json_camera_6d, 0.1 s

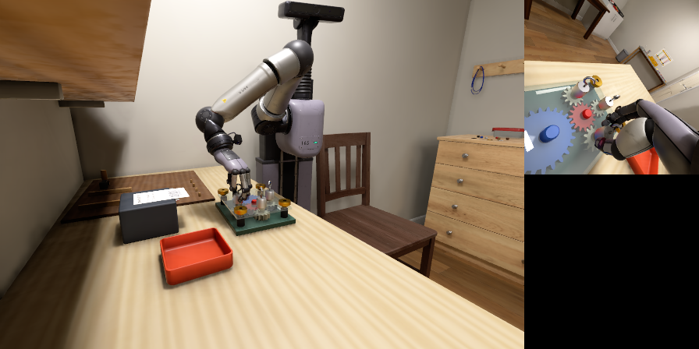R -56 51 589, 1 97 25, 66 18 -73, 17, tips 13 23 105, 21 52 105, 6 54 106, -9 36 47. Base. Camera 1043, 0 -97 -25
{"arm": {"position": [-0.056, 0.051, 0.589], "rotation": [0.753, -0.172, 0.635, 0.658, 0.185, -0.730], "gripper": 0.017, "thumb": [0.013, 0.023, 0.105], "index": [0.021, 0.052, 0.105], "middle": [0.006, 0.054, 0.106], "ring": [-0.009, 0.036, 0.047]}, "base": [0.000, 0.000, 0.000]}

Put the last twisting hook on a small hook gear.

{"arm": {"position": [-0.056, 0.054, 0.591], "rotation": [0.753, -0.172, 0.635, 0.658, 0.185, -0.730], "gripper": 0.002, "thumb": [0.014, 0.035, 0.101], "index": [0.020, 0.047, 0.104], "middle": [0.005, 0.045, 0.103], "ring": [-0.009, 0.036, 0.047]}, "base": [0.000, 0.000, 0.000]}
